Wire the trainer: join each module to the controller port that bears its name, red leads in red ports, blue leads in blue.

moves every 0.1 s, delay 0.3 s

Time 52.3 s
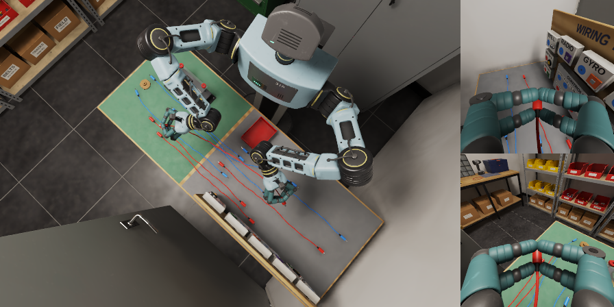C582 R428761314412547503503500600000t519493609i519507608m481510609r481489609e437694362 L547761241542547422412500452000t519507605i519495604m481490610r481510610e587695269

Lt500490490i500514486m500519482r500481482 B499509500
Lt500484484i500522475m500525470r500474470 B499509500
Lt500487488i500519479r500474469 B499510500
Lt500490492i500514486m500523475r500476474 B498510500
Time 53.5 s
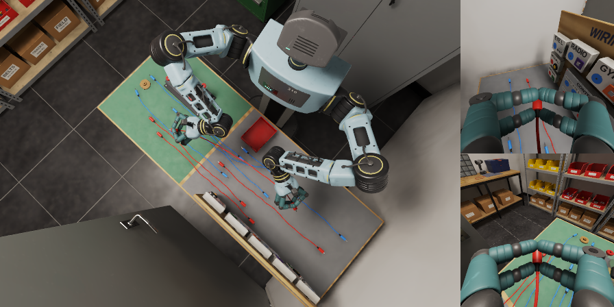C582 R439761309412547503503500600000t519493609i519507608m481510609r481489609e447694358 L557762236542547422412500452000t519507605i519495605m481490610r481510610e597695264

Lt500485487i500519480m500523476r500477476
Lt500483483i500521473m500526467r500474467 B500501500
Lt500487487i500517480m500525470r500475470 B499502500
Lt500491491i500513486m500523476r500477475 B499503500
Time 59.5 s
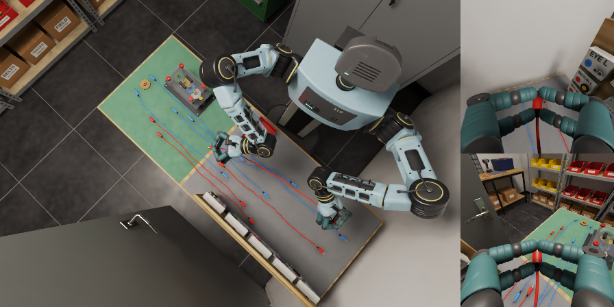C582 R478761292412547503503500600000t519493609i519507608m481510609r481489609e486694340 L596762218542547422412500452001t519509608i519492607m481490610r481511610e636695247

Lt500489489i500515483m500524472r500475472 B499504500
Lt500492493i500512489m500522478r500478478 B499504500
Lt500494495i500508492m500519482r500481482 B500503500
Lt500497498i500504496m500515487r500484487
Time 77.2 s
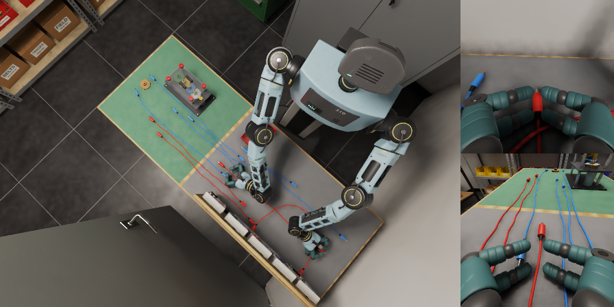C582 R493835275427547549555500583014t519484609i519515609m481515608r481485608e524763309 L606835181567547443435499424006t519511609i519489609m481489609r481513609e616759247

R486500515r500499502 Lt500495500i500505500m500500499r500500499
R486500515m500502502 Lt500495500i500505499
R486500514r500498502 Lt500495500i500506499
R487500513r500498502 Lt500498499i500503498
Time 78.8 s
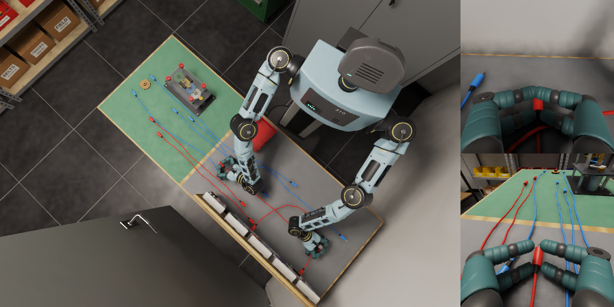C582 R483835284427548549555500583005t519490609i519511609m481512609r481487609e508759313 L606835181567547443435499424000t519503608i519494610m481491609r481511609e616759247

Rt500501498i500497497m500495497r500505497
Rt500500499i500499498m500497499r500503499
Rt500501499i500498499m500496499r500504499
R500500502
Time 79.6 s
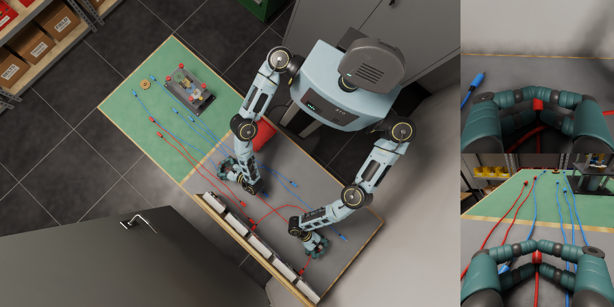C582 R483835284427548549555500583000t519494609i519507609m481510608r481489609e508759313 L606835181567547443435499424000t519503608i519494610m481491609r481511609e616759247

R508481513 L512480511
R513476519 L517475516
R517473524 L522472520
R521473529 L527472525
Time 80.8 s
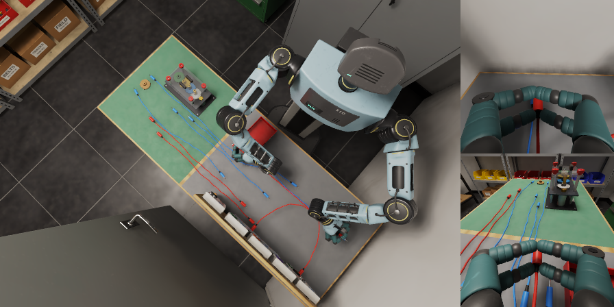C582 R502817306426548547554500584000t519494609i519507609m481510608r481489609e496742315 L626817203566548442434500425000t519503608i519494610m481491609r481511609e644739237

R471457481501481500500e494450508 L465456516499512499500t500494493i500512487m500515488r500485488e490480498
R467455477501480501500e491453515 L460454515499513499500t500497496i500507492m500511492r500489492
R466455476500480501500e490454520 L458454515499513499500t500500499i500502497m500506496r500494496
R467455476500480501500 L459454515500514500500t500502501i500499499m500503498r500497498e479475500
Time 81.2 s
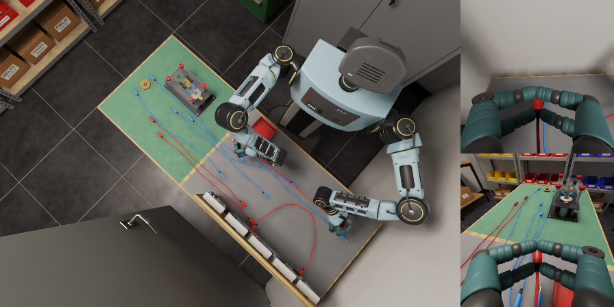C582 R500805307420548537542500591000t519494609i519507609m481510609r481489609e496728314 L623805211560548436427500431000t519504607i519495609m481491609r481511609e651734237

R468456476500480501500 L460455515500514500500t500502501e477470501
R473462479500482501500e488471529 L466462513500512500500i500499499e478472501
R479471484500486501500 L474471510500508500500i500500499
R487482491500491500500 L484482506500505500500t500494494i500511490m500514489r500486489
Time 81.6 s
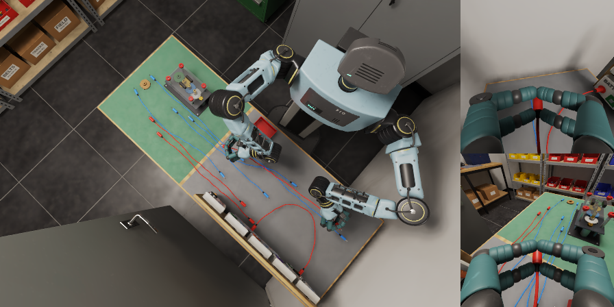C582 R488790298414548517519500598000t519494609i519507609m481510609r481489609e492712320 L609790216549548427417500444000t519506608i519493609m481491610r481511609e646727236

R494491495 L492491503t500488487i500519479m500522478r500478478
R499496498 Lt500487485i500519475m500524472r500476472
Lt500491490i500515483m500522477r500478477
R501499501 L501499501t500494495i500511489m500519482r500481482
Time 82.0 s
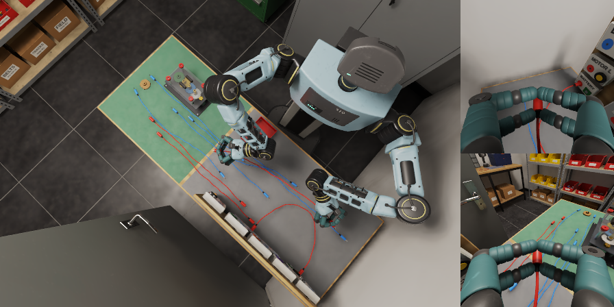C582 R481781292412548503503500600000t519494609i519507609m481510609r481489609e489704329 L600780218542548423412500452000t519505606i519494606m481491609r481511609e640719237

Lt500497498i500507494m500516487r500484487
R500499502 Lt500499500i500503497m500512491r500488491
R500494501e500496499 L500494501t500502502i500499501m500507495r500493495e498494500
R501486501e500487499 L501486501t500504503i500496503m500503498r500497498e498485500
R501477501e500478499 L501477501e499477500
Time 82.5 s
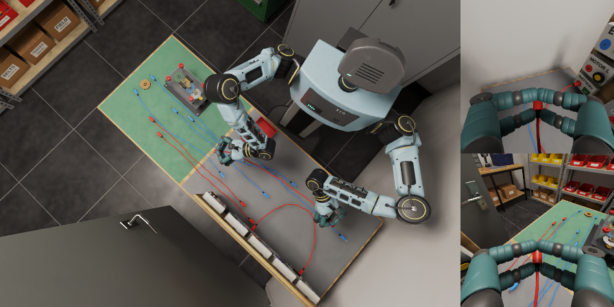C582 R481780291412548503503500600000t519494609i519507609m481510609r481489609e488703330 L600780218541548422412500453000t519505604i519495605m481491610r481511609e640718237

R501471502e500473500 L501471501t500501501e500472500
R501469502e500472500 L501469501t500492495i500510492m500514489r500486490e500471500
R500473501e501473498 L500473501t500485487i500519480m500522477r500478478e498473500
R500481501e501481497 L500481501t500484483i500521473m500525468r500474469e498480500
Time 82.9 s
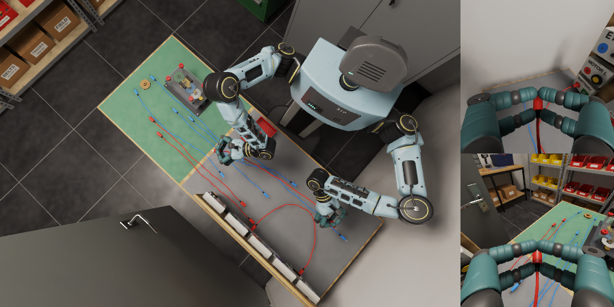C582 R481776291412547503503500600000t519494609i519507609m481510609r481489609e488699330 L599776218542548422412500453001t519509607i519492607m481491610r481511609e640714237

Lt500488489i500517481m500524473r500476474
Lt500492493i500513487m500521478r500478479
Lt500495496i500509491m500518483r500481483
Lt500497498i500506495m500515488r500485488
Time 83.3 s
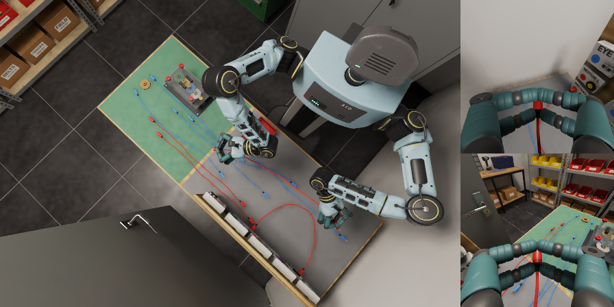C582 R481767292412547503503500600000t519494609i519507609m481510609r481489609e488690330 L600767218542548422412500453000t519504604i519495604m481491610r481511610e640705237

Lt500501500i500502499m500511492r500489492
Lt500502502i500498502m500506496r500494496
Lt500503503i500496504m500503498r500497498
Li500496503
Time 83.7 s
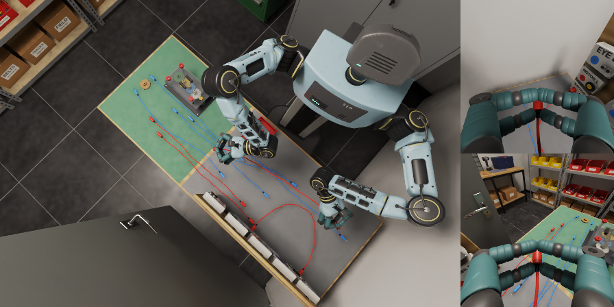C582 R481766292412547503503500600000t519494609i519507609m481510609r481489609e488689330 L599766218542548422412500453000t519505604i519495604m481491610r481511610e640704237

Lt500501501i500499501m500505497r500496497
Lt500491493i500512489m500516486r500484487
Lt500484485i500521477m500523475r500477475 B501501500
Lt500484484i500521474m500525468r500474469 B502503500
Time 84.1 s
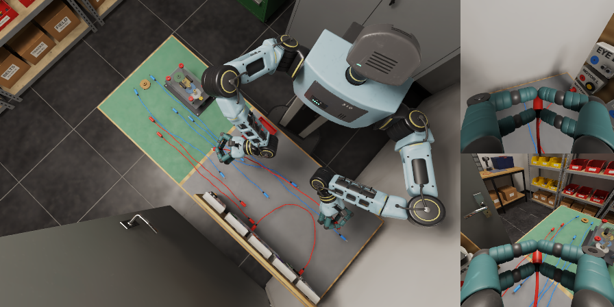C582 R481766292412547503503500600000t519494609i519507609m481510609r481489609e488689330 L599766218542548422412500453000t519508607i519492607m481491610r481511610e640704237

Lt500489489i500516482m500523473r500476474 B503504500
Lt500492493i500512488m500521479r500479479 B504505500
Lt500495495i500509492m500518483r500482484 B505506500
Lt500498498i500505496m500514488r500485488 B505507500
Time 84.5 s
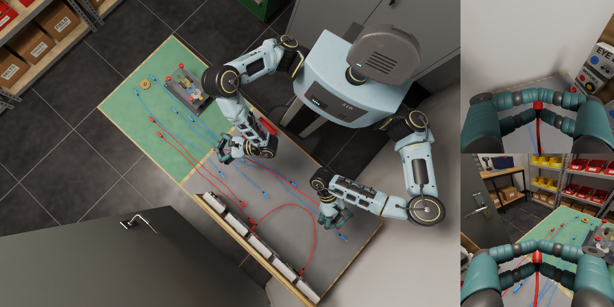C582 R481766291412547503503500600000t519494609i519507609m481510609r481489609e489689329 L600766218542547422412500453000t519504604i519496603m481491610r481511610e640704236

Lt500501500i500501499m500510492r500490492 B505507500
Lt500502502i500497502m500506496r500494496 B506508500
Lt500503503i500495504m500503498r500497498 B506508500
Li500496503 B506508500
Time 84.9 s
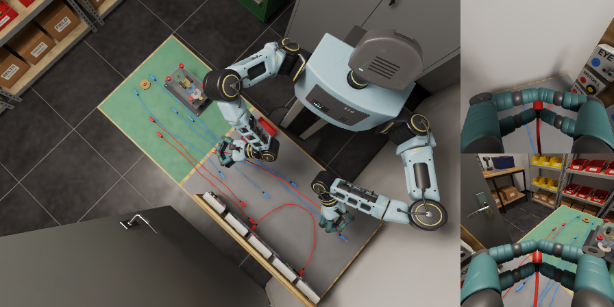C582 R482766288412547503503500600000t519494609i519507609m481510609r481489609e490689326 L601766215542548422412500453000t519506605i519495604m481491610r481511610e641704233

Lt500496498i500505497m500509493r500491493 B506508500
Lt500488490i500517485m500519482r500481482 B506508500
Lt500483483i500523474m500525470r500475470 B506507500
Lt500486487i500519479m500524471r500475472 B505506500
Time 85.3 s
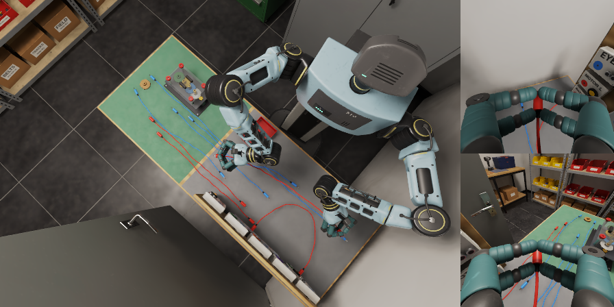C582 R484766284412547503503500600000t519494609i519507609m481510609r481489609e491689322 L602766211542548422412500453001t519509608i519491607m481491610r481512610e643704229

Lt500489491i500515485m500522476r500477477 B504505500
Lt500492494i500511490m500520481r500480482 B503504500
Lt500495496i500507493m500516485r500484486 B503503500
Lt500498498i500503497m500512490r500487490 B502502500
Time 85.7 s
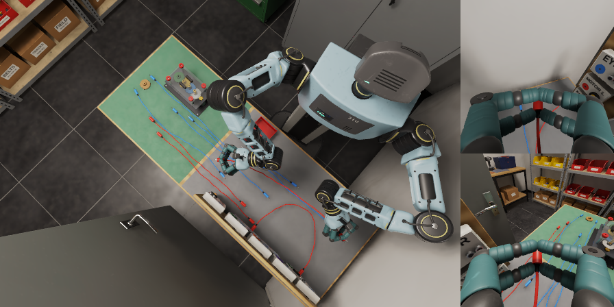C582 R485766280412547503503500600000t519494609i519507609m481510609r481489609e493689319 L604766207542548422412500453000t519505605i519496604m481491610r481511610e644704226

Lt500501500i500499500m500508494r500492494
Lt500504503i500495503m500503498r500497498
Li500496503
hold
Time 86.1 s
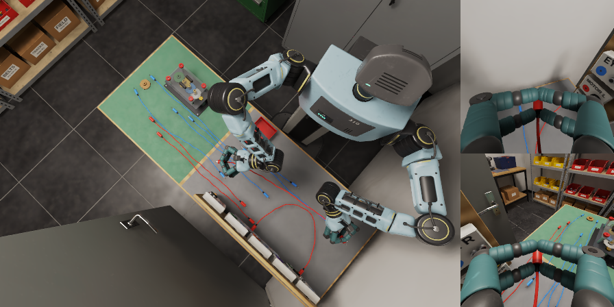C582 R486766279412547503503500600000t519494609i519507609m481510609r481489609e493689317 L604766205542548422412500453000t519505606i519495604m481491610r481511610e645704224

Lt500492494i500510492m500514488r500486489
Lt500485486i500520480m500522477r500478478
Lt500483482i500522474m500525468r500474469
Lt500488489i500516483m500524473r500476474
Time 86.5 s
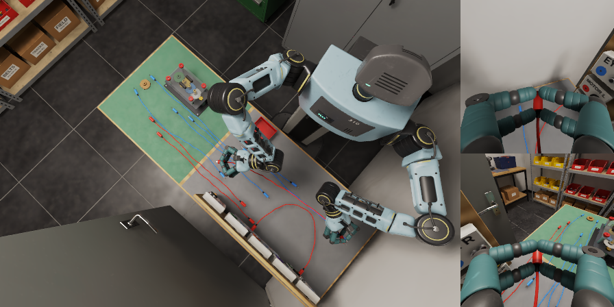C582 R486766279412547503503500600000t519494609i519507609m481510609r481489609e493689317 L604766205542548422412500453002t519509608i519491607m481491610r481512610e645704224

Lt500491492i500513488m500521478r500478478
Lt500494495i500509492m500518483r500481483
Lt500497497i500505495m500515487r500485487
Lt500500499i500501499m500511492r500489492
Lt500502502i500497503m500506496r500494496
R504502497500499500500 L500501499500502500500t500503503i500495504m500503498r500497498
R509507491499496500500 L498504495500505500500
R516514481498493499500 L496508490500510500500t500498498i500502498m500508493r500492494
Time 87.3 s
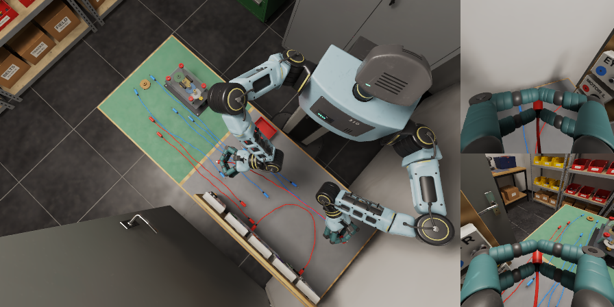C582 R486766279412547503503500600000t519494609i519507609m481510609r481489609e493689317 L604766205542548422412500453000t519506605i519495603m481491610r481511610e645704224

R524521471496489499500 L494511484500515500500t500489491i500515487m500518483r500482484
R530527463496486498500 L493515480500520500500t500484484i500522475m500524471r500475472
R535531459495484498500 L492517477500522500500t500487487i500519479m500525470r500475471
R537533456495483498500 L490518477500524500500t500490491i500514486m500522476r500477476e521503501
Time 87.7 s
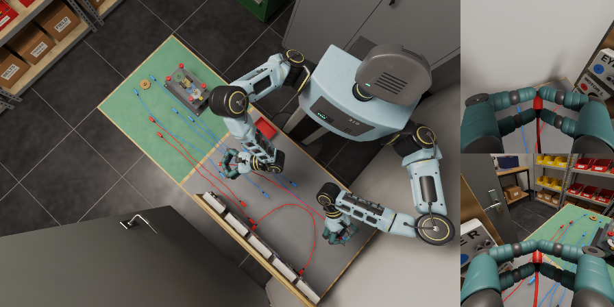C582 R488768276412548499499500600000t519494609i519507609m481510609r481489609e495690314 L603767204538548420410500457001t519508607i519491606m481491610r481511610e645704224

R538533456494483498500 L490518477500524501500t500493494i500510490m500520480r500480481e529510501
R538533455494482497500 L490518477500524501500t500496497i500507494m500517485r500483486e534518502
R538533455495482497500e522531479 L490518477499524501500t500499499i500503498m500513490r500487490e538524504
R538534455495482497500e517538484 L490518477499525500500t500501501i500499501m500508494r500491494e538526507
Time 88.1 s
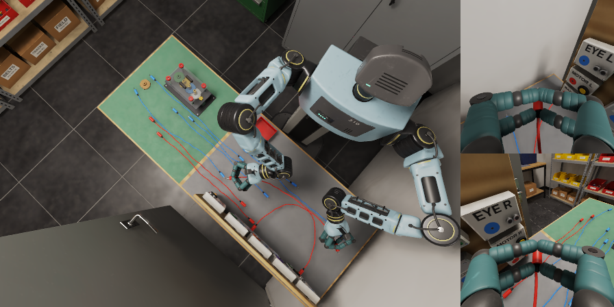C582 R499778262414549482483505598000t519494609i519507609m481510609r481489609e502698303 L600773196518548414402500480000t519505604i519496603m481491610r481511610e650704224

R538534456495482497500e512546489 L490518477499525500500t500503503i500495504m500504498r500496498e536521508
R537533456494482498500e510550494 L490517477499525500500m500503498r500497498e530515509
R537533456494482498500e513551496 L489518477500525500500e526514508
R536533456494482498500e516548498 L489518478500524500500t500493494i500510492m500514488r500486489e522514508
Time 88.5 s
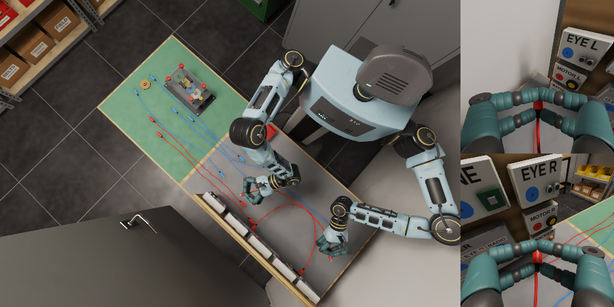C582 R512790245421549463464511593000t519494609i519507609m481510609r481489609e510709295 L596780187493548412400500507000t519507606i519495604m481491610r481511610e662711225

R537533456494482498500e519546500 L490518478500524501500t500485487i500520480m500522477r500478478e516511507
R536533457494482498500e522546502 L491518478499524501500t500484483i500522474m500525468r500474469
R536534458494482497500e524548506 L491519479499524501500t500488489i500516482m500524473r500476473
R531533462495484498500e525547510 L491521481500521500500t500491492i500513487m500521477r500478478
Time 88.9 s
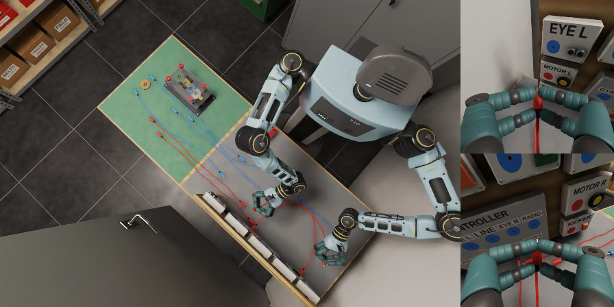C582 R525801229431548446447517583000t519494609i519507609m481510609r481489609e515726293 L591786179469548418406500535000t519507607i519493606m481491610r481511610e671716228

R523533468496486498500e527542510 L492523483500517500500t500494495i500509491m500518482r500481483
R513528476497490499500e525533509 L492522486500512499500t500497497i500505495m500515487r500485487
R504522483e521523507 L492518489500507500500t500500499i500501499m500511492r500489492
R499515489e515516506 L493512493501504500500t500502502i500498502m500506495r500494496
